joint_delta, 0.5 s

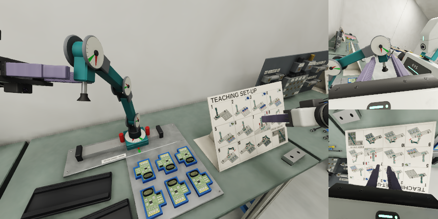R joints 119 111 -109 126 64 -57 28, 456 -504 207, 76 -11 -64, 14 99 0, 26. L joints 95 39 -87 63 1 90 -54, 482 84 416, -39 -92 1, -80 34 49, 57. Torso joints 383. Base. Head -15 34. Camera 156 -22 522, 81 -21 -55, -26 -97 0

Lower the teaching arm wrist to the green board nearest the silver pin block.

R501500502500501498500500 L511502482538512463493500 T499
